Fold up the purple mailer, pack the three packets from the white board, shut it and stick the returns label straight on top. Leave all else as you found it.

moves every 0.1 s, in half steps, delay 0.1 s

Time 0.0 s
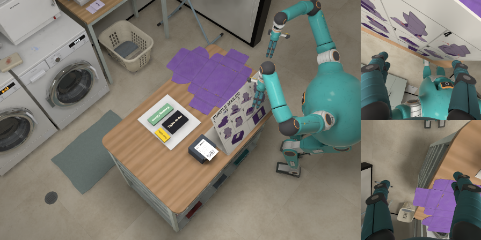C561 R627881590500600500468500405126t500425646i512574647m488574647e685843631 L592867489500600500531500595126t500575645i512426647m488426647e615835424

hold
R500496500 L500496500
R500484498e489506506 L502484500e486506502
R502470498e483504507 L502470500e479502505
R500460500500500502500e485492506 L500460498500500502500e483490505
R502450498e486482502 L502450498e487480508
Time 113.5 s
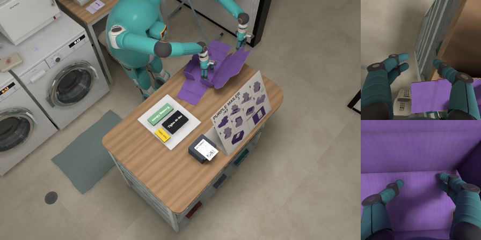C561 R531918565527595484455498411073t500455644i512544647m488546646e462826539 L585916619504599484454488412050t500534646i512468646m488467646e530844678

L502502498
L499502494
L483502469
L465502448498500498500
L453500464497498493500
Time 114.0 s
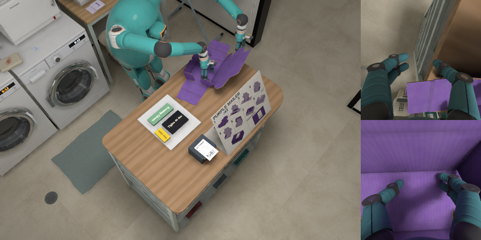C561 R531918565527595484455498411073t500455644i512544647m488547646e462826538 L582916615504599484454488412050t500534646i512468646m488467646e530843677

L446500498494498489500
L443498517492498487500
L440502519492498485500e492464566
L435504512489498478500
L430502505486496472500t500501500
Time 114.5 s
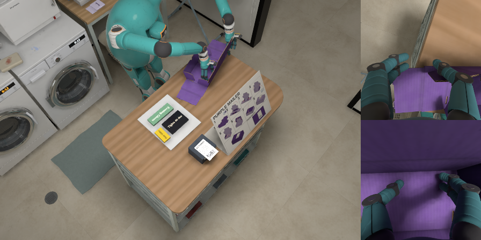C561 R531918565527595484455498411073t500455644i512544647m488547646e462826538 L567915615518596478454488412049t500534646i512468646m488467646e529835691

L427504489481496469500
L428502471477496468500
L441504450481496469500
L460506431488496470500
L482508431496496471500
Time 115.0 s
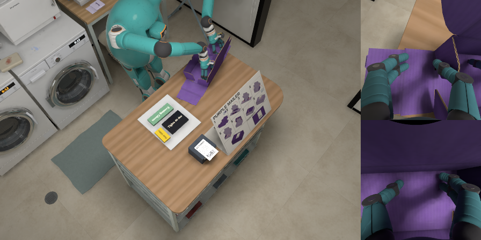C561 R531918565527595484455498411073t500455644i512544647m488547646e462826538 L549915608546581463454486412050t500534646i512468646m488467646e528834698

L501510441502496474500e512528425
L513508453501498478500t500502500e505518440
L519506469500498486500
L511494518498496510500t500502500
L497484574496492540500
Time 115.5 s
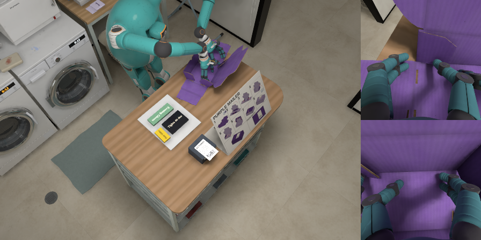C561 R531918565527595484455498411073t500455644i512544647m488546646e462826538 L550916596560571464454494411050t500534645i512468646m488467646e530841682

L493476600503478549500
L491478598517462547500
L491482588521450546500t500499500e488454523
L494484578517444545500
L498490568512442542500
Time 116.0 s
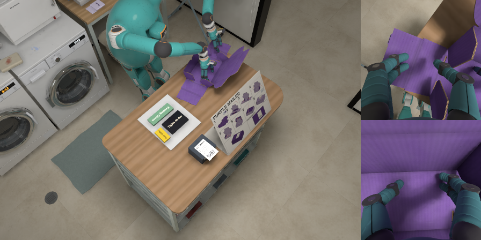C561 R531918565527595484455498411073t500455644i512544647m488546646e462826538 L547911621534593486490489401050t500535645i512468646m488467646e527830698

L501492559506440537500
L502494553503438535500
L505494549501436533500
L505494549503436533500
L505494549501438533500e492498523
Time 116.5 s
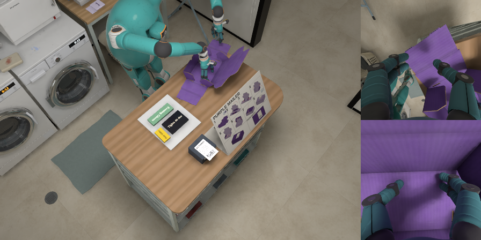C561 R531918565527595484455498411073t500455644i512544647m488546646e462826538 L547909638503600501549499413050t500534645i512468646m488467646e525828704

L505496549501438533500
L505496549501440533500
L503498533501460522500
L502500510501484508500
hold
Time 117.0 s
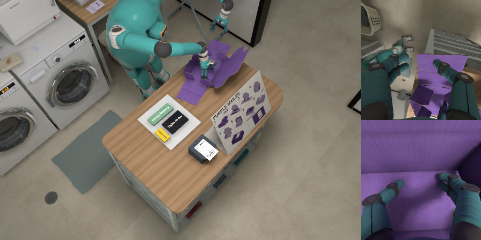C561 R531918565527595484455498411073t500455644i512544647m488547646e462826538 L546907649478598497582517445050t500534645i512468646m488467646e523829711

L502502498
hold
hold
L505524505509502493500
L507546507518504489500
L503548505518504491500
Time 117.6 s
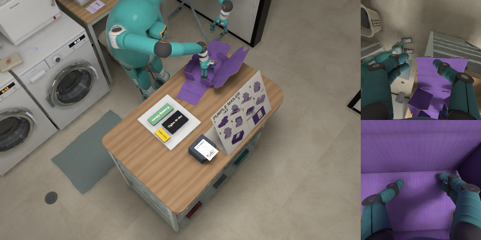C561 R531918565527595484455498411073t500455644i512544647m488546646e462826538 L547910650481598502582517446050t500534645i512468646m488467646e523829711

L504540503511502494500
L502530500
L499520496
L496512487
L493508481
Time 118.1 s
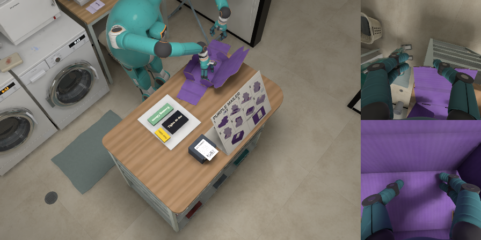C561 R531918565527595484455498411073t500455644i512544647m488546646e462826538 L547919650485598509582517446050t500534645i512468646m488467646e525833707

L493504481
L493500481
L496490487493500505500
L498480490484500510500
L500476490478498513500
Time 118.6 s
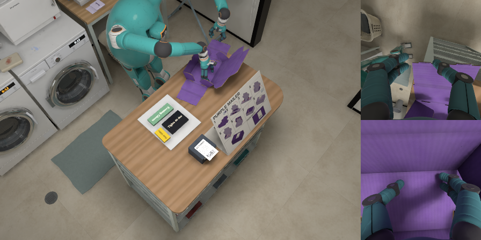C561 R531918565527595484455498411072t500457644i512544647m488548646e462826538 L545918647483598507583517446049t500533645i512468646m488467646e526833705

L498474490473496516500t500502500
L496472487464496523500
L495470483457494528500t500503501
L493470477451494531500e487518532
L490472472451494531500t500504501
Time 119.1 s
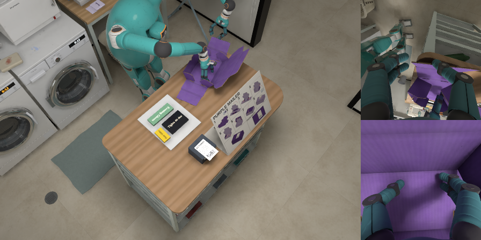C561 R531918565527595484455498411072t500457644i512544647m488548646e462826538 L544910645465591476583517447048t500532645i512468646m488467646e523835715

L485480465457494528500
L483490463466496521500t500505501
L487498466474502508500t500505501
L492502472479510493500
L498504484480520475500
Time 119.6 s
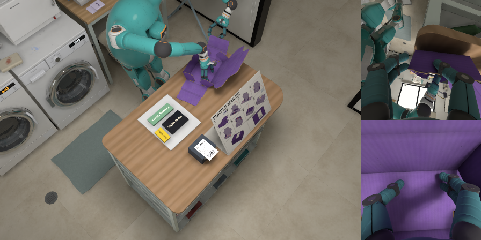C561 R531918565527595484455498411072t500457644i512544647m488548646e462826538 L540906636452572449581513443051t500536646i512468646m488466646e521841719

L505504495478530460500
L508506499475534454500t500501500
L508506501475534454500
L508506501475534454500t500500501
L508506501475534454500t500499500
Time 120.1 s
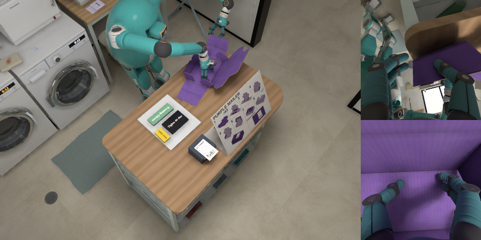C561 R531918565527595484455498411072t500457644i512544647m488548646e462826538 L541907635465575444558470424052t500536646i512468646m488466646e519842724

L508506501475534454500e486498522
L509504497474534456500
L506494485470536461500
L504484474467540467500
L502482464466538470500
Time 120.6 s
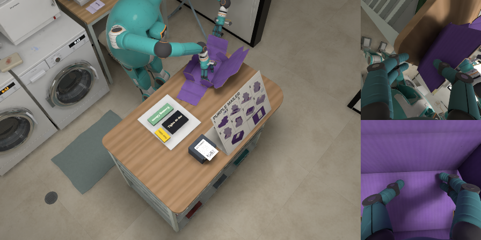C561 R531918565527595484455498411072t500457644i512544647m488548646e462826538 L543906633474570433512434426050t500534646i512468646m488466646e516843729

L497482457465534474500
L491482454467526479500t500501500
L488484450471514481500
L484492445478500483500
L484500445487490482500
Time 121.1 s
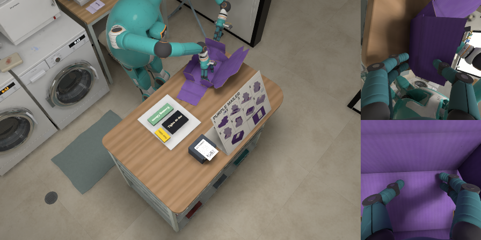C561 R531918565527595484455498411072t500457644i512544647m488548646e462826538 L540901620471554421480416450050t500534645i512468646m488466646e517852727

L486502447497482477500
L489504454506478475500
L495502467507482479500
L499502482508488485500
L502502488510490487500e510448477
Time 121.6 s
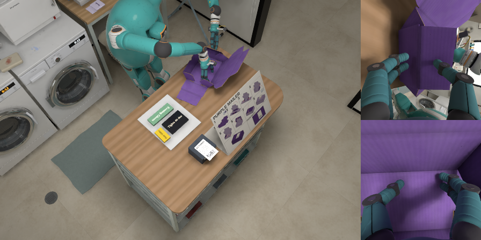C561 R531918565528595484455498411072t500457644i512544647m488548646e462826538 L537901609495558418471421446051t500535645i512468646m488466646e519846725

L502502486510490487500e510442471
L500504486510490487500e510452471
L500504488508490489500t500499500e508470477
L503502492505494493500t500499500e504486486
Le503494494
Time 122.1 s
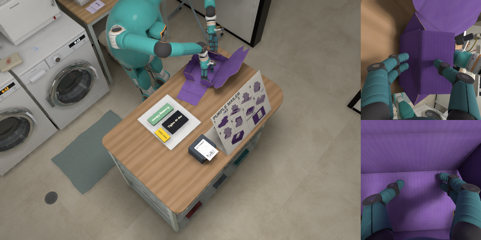C561 R531918565527595484455498411072t500456644i512544647m488547646e462826538 L537901606509563423467429438051t500535646i512468646m488466646e521834718

hold
hold
Lt500499500
L502502498
L503506494502498498500
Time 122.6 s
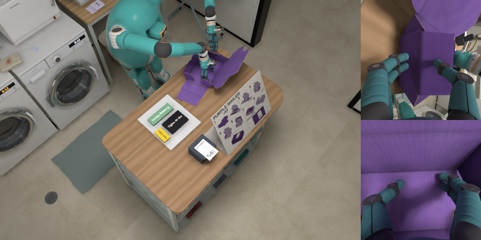C561 R531918565527595484455498411072t500457644i512544647m488548646e462826538 L537901606509563423467429438050t500534646i512468646m488466646e521834718

L503510492507498495500
L503514490507498493500
L503514490507496493500
hold
Lt500498500
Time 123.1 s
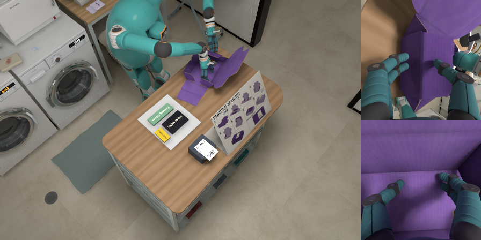C561 R531918565528595484455498411072t500457644i512544647m488548646e462826538 L537903604514566426465434434051t500535646i512468646m488466646e522836716

hold
hold
L506506503
L509506507
L510506512t500497499
L508506511
